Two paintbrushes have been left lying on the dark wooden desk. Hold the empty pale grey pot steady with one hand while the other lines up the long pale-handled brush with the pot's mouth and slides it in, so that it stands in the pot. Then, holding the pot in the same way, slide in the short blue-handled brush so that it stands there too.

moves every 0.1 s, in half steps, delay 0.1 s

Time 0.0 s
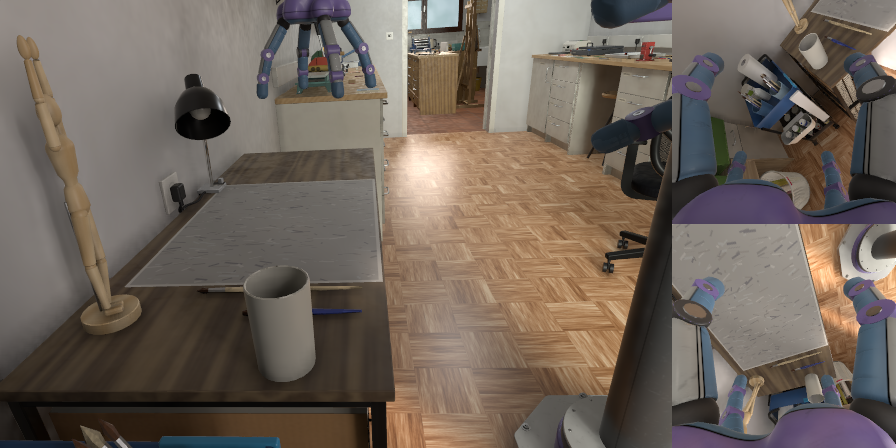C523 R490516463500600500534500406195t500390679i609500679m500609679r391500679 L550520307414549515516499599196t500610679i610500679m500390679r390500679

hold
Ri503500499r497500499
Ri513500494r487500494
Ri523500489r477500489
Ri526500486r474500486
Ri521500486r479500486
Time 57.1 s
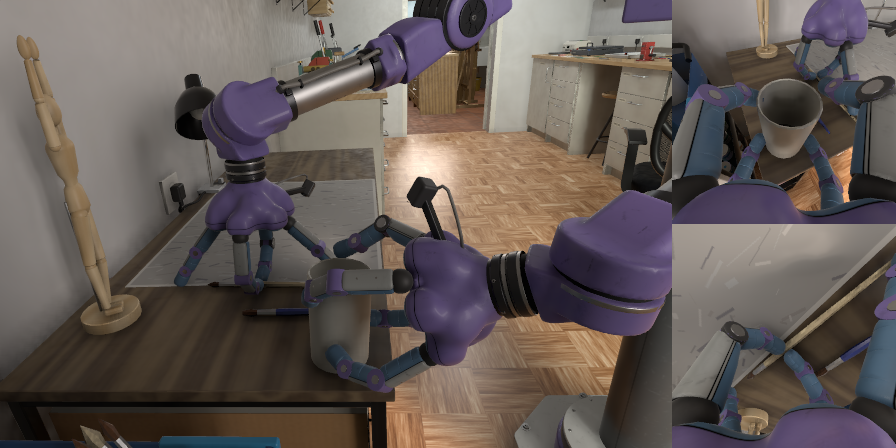C523 R463588398499600495490495401005t500489663i646500657m500514663r364499666 L497570353418537543509434575105t500573679i551500678m502448678r445502679

Rr505501504
hold
R503506501r504501503
R502500499
R500494500
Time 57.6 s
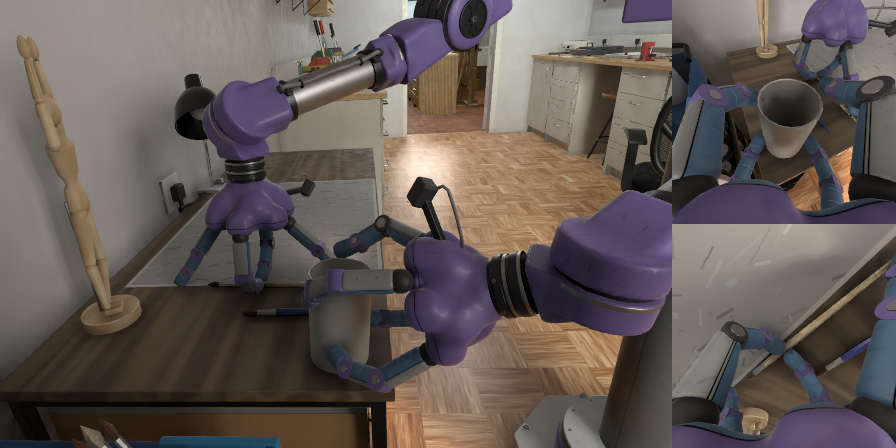C523 R463587398499600495490495401005t500489663i646500657m500513662r365499667 L497570353418537543509434575105t500573679i551500678m502448678r445502679

R500488500t500503498i492500506r502500501
R498484501i492500506
R500480500i492500506
R500476500i492500506
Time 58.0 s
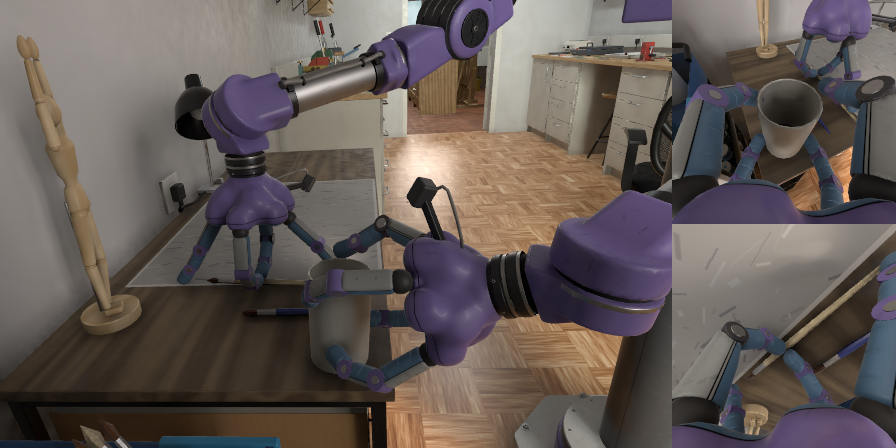C523 R463585398498600495490495401004t500489662i639500663m500513662r371500671 L497571353418537543509434575105t500573679i551500678m502448678r445502679

R500474500i492500505
R500476500i492500505
R500482500i492500505
Ri492500504
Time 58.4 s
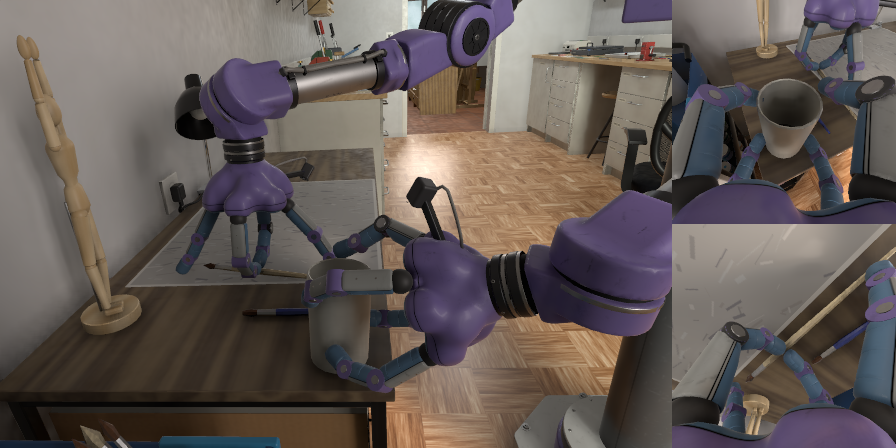C523 R463580398497600495490495401004t500490662i629500670m500513662r373500673 L497571353418537543509434575105t500573679i551500678m502448678r445502679

hold
hold
hold
hold
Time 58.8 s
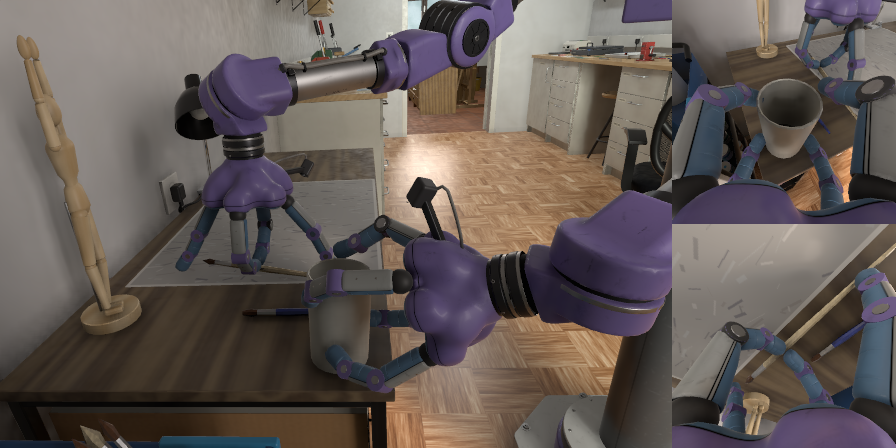C523 R463579398498600495490495401004t500490662i621500674m500513662r373500673 L497571353418537543509434575105t500573679i551500678m502448678r445502679

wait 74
R500492500
R501484497
R501476494497498499500
R502472492496494501500
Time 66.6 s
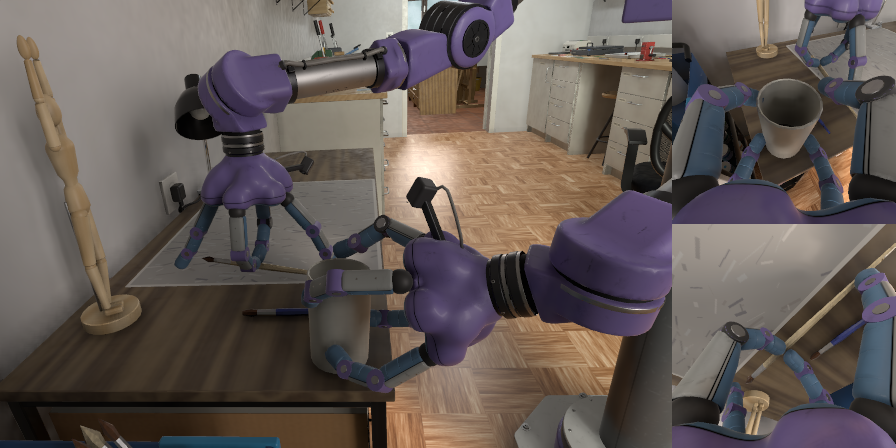C523 R463577398498600495490495401004t500489662i621500674m500513662r373500673 L497571353418537543509434575105t500573679i551500678m502448678r445502679

R502464489491488501500
R506460484488482501500
R508462480486476500500
R509464474482472502500
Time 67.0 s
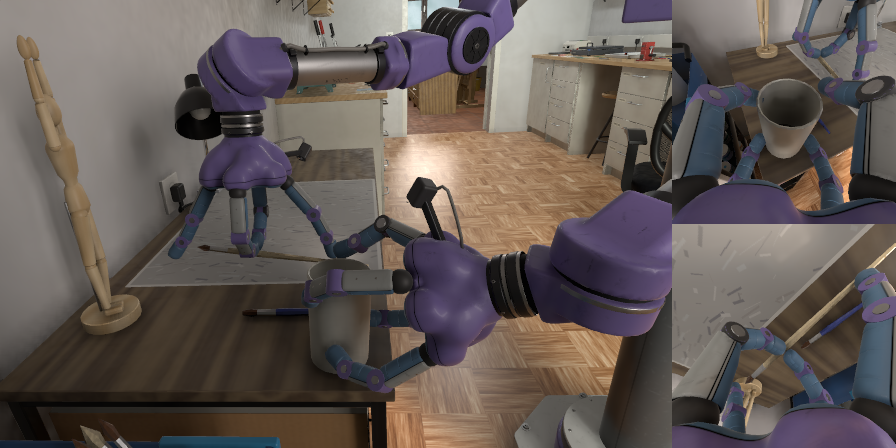C523 R464570395497599489499489401004t500489662i621500674m500513662r373500673 L497571353418537543509434575105t500573679i551500678m502448678r445502679

R510466472481472504500
R511468473479470505500
R508464473479470505500
R506464474479470505500
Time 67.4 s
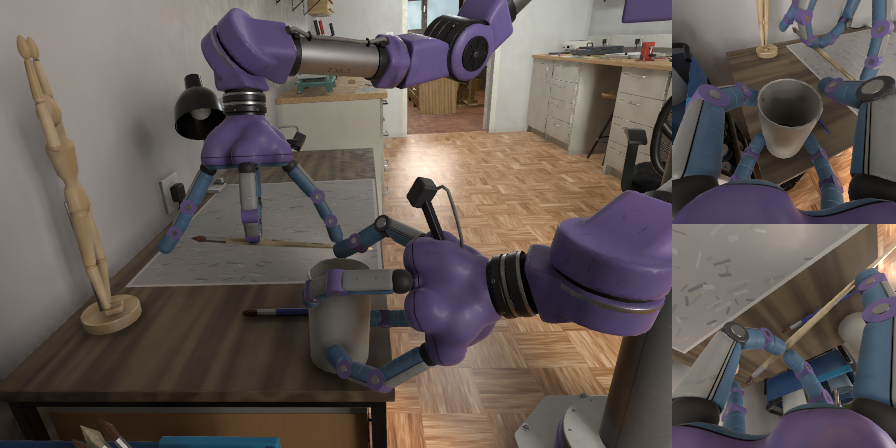C523 R466563389498597475520476405004t500489662i621500674m500513662r373500673 L497571353418537543509434575105t500573679i551500678m502448678r445502679

R505460475477470506500
R506460477477470506500
R506458477477472509500
R505458475477472509500
